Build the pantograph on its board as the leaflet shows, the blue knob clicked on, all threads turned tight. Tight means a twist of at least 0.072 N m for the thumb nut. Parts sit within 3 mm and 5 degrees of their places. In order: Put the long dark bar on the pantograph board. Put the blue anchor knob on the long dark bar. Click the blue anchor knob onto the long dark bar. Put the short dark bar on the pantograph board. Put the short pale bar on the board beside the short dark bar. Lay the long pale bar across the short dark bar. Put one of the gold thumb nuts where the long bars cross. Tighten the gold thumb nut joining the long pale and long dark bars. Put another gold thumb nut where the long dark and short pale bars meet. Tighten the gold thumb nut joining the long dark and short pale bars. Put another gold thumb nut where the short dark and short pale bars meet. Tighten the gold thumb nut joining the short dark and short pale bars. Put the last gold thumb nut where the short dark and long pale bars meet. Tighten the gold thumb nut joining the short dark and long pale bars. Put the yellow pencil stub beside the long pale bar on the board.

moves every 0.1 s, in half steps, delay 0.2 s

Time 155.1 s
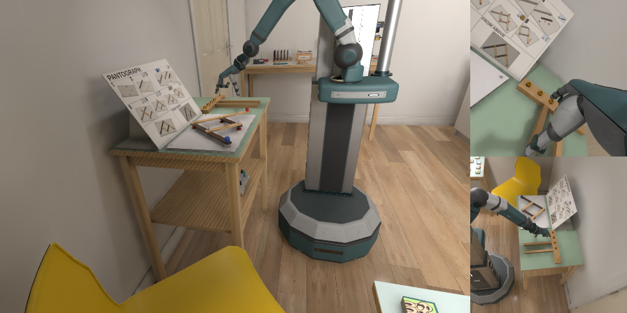C527 R485571569492600498406493534071t515488623i515605624m506543574e576457546

hold
hold
hold
hold
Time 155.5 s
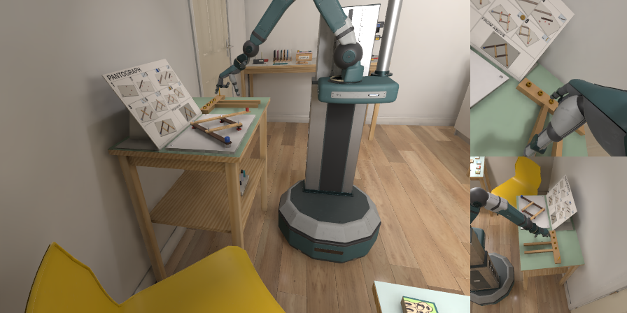C527 R484571569492600498406493533071t515488623i515605624m506543574e576457546

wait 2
R475500492501496498500t500512501i500488501
R446500484501492496500
R423504478502488494500t500515501i500487501
R411506473502486494500t500512500i500489500
R408506470502486494500t500513500i500488500
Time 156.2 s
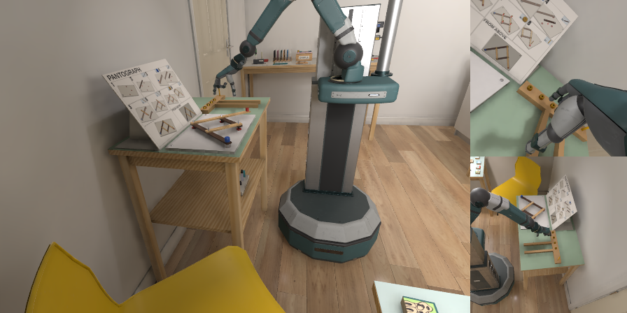C527 R477571567495600498405495529055t515498624i515593625m506543574e570461546

R412510471502486494500t500513500i500489500
R435522478501490496500t500512500i500489500
R462530487501494498500t500510500i500488500
R484520494t500509500i500488500
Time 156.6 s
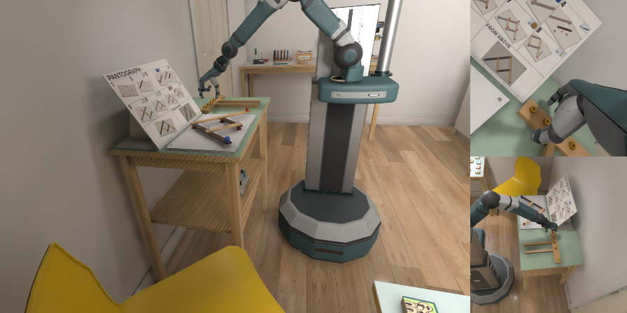C527 R458574560500600500402500519032t515514624i515579626m506543574e558471545

Rt500509500i500494500
Rt500498500
Rt500503499i500493499m500500499
Rt500503500i500498500m500501500
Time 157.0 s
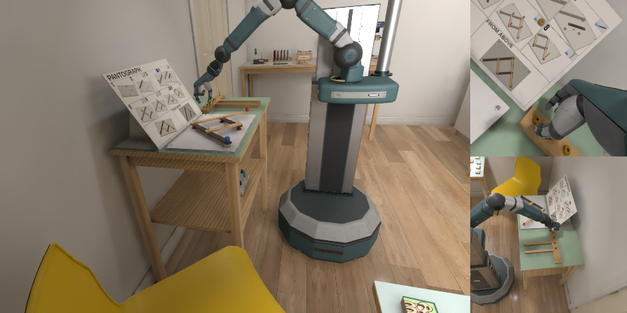C527 R455576560500600500402500518018t515523624i515569626m506543574e555473545

Rt500506499i500495499
Rt500503500i500502500m500500501
hold
hold
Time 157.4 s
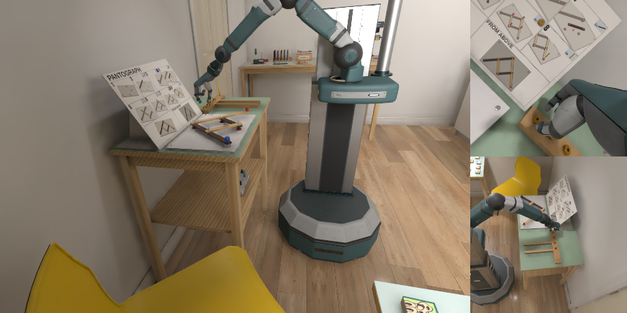C527 R455576560500600500402500518013t515527624i515565625m506544574e555473545

R500514500
R500528500
R503532500
R503526500
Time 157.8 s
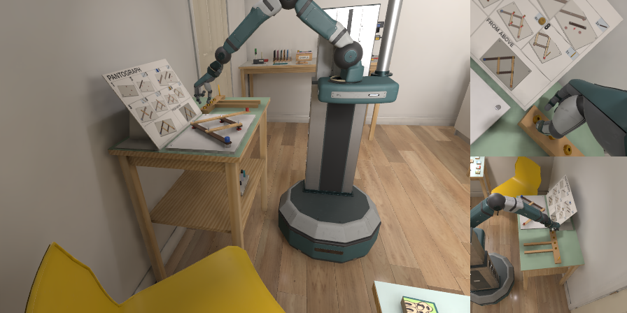C527 R455580560500600500402500518014t515526624i515567625m506543575e554474545

R502514501
R500506500
hold
hold
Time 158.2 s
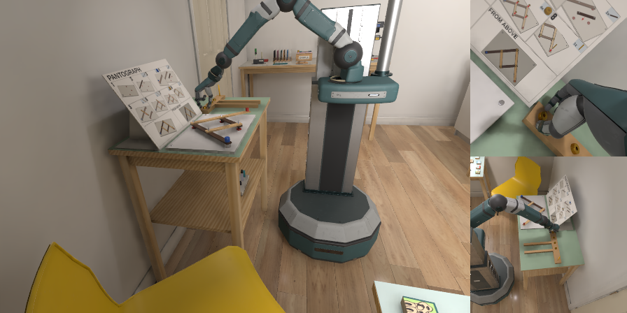C527 R456583560500600500402500518014t515526624i515567625m506543575e553476546

Rt500504500i500496500
hold
Ri500496500
Rt500503500i500496500
Rt500503500i500496500
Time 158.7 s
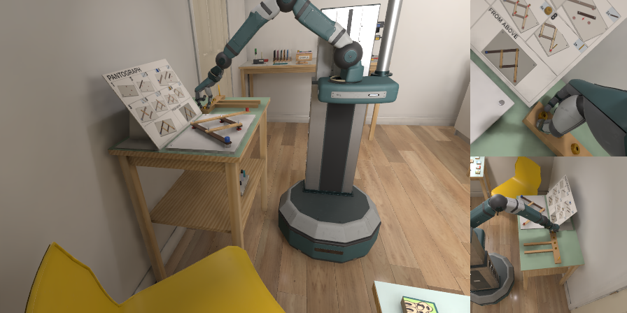C527 R456583560500600500402500518008t515530624i516564625m506543575e553476546

Ri500495500
Rt500499500i500499500
Rt500504499i501495498m500500499
Rt500509498i501492497m500500497
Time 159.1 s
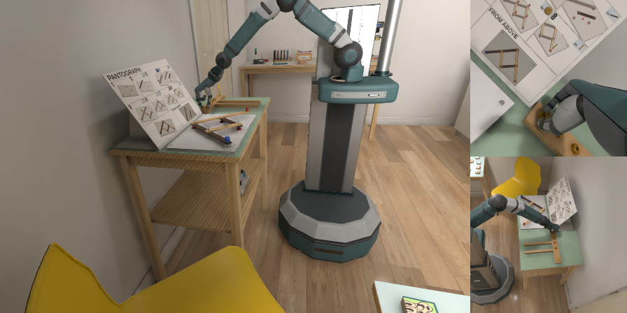C527 R456583560500600500402500518007t515530624i515561626m506543575e553476546

Rt501512497i502490497
Ri501491497m500500497
Rt501511497i502490497m500500497
Ri501489497m500500497
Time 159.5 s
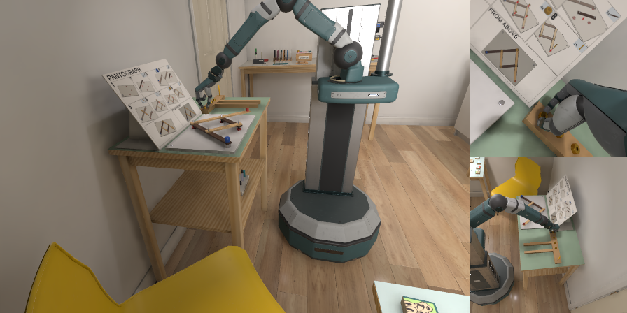C527 R456583560500600500402500518004t516533624i516560625m506544572e553476546

Rm500500497
Rm500500497
R500496500
R501474498m500500497
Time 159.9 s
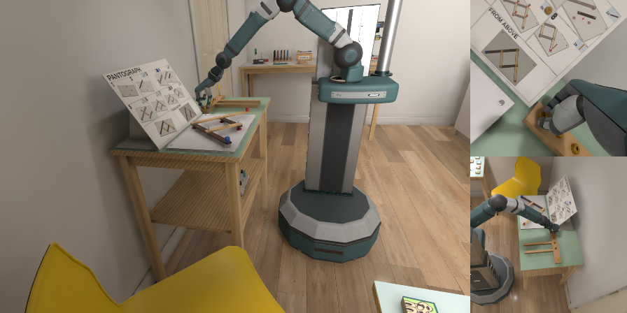C527 R456583560500600500402500518004t516533624i516560625m506544568e553476546

R504450493
R511444468500494500500m500500497
R518454437500490500500
R520474413500486500500
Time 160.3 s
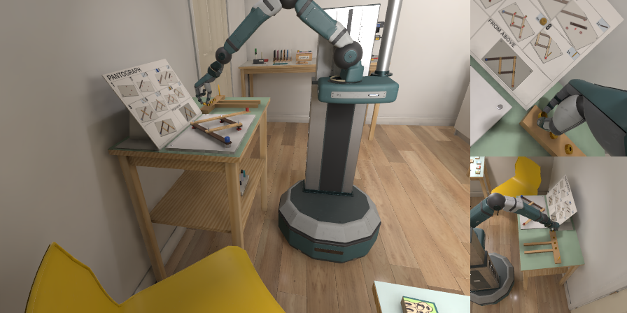C527 R457575557500600500401500516004t516532624i516560625m506544565e557471544

R519492404500484500500m500501498
R506500399500482500500
R490500396500482497500
R480500395500482497500
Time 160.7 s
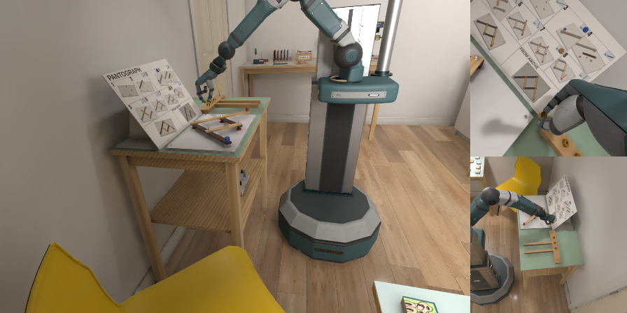C527 R460571538499600500400499505004t516533624i516560625m506545563e561467537

R477502396500482500500
R476500397499482502500
R474498396499482502500
R476500400500484500500
